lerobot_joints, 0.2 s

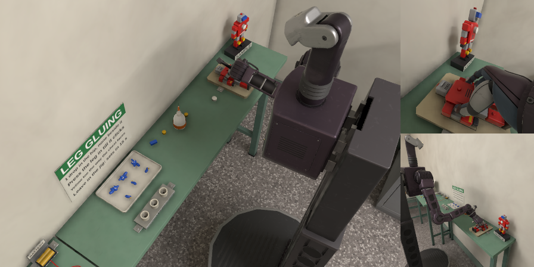R joints -3 24 7 99 -17 -77 104, 423 -427 42, 45 -8 -89, -10 -99 3, 34, tips 13 8 104, 13 72 105, 5 38 53, -9 36 47, -18 35 43. Torso joints 733. Base. Camera -13 645 1228, 27 -51 -81, -88 -47 0
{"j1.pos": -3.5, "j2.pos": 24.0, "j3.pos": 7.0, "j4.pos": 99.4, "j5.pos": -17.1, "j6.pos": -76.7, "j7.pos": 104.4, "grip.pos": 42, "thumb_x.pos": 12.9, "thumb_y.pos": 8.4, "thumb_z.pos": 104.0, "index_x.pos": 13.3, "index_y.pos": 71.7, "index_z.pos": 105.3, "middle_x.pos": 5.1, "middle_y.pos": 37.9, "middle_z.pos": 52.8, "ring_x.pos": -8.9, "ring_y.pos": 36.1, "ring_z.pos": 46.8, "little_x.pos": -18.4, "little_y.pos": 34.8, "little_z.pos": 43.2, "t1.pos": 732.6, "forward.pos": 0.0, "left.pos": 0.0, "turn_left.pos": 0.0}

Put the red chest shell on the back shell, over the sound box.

{"j1.pos": -2.7, "j2.pos": 24.0, "j3.pos": 7.0, "j4.pos": 99.0, "j5.pos": -16.9, "j6.pos": -77.8, "j7.pos": 103.3, "grip.pos": 23, "thumb_x.pos": 14.2, "thumb_y.pos": 23.4, "thumb_z.pos": 102.6, "index_x.pos": 14.0, "index_y.pos": 57.8, "index_z.pos": 104.2, "middle_x.pos": 5.1, "middle_y.pos": 37.9, "middle_z.pos": 52.7, "ring_x.pos": -9.1, "ring_y.pos": 36.4, "ring_z.pos": 46.4, "little_x.pos": -17.7, "little_y.pos": 34.0, "little_z.pos": 43.8, "t1.pos": 732.3, "forward.pos": 0.0, "left.pos": -0.2, "turn_left.pos": 0.0}
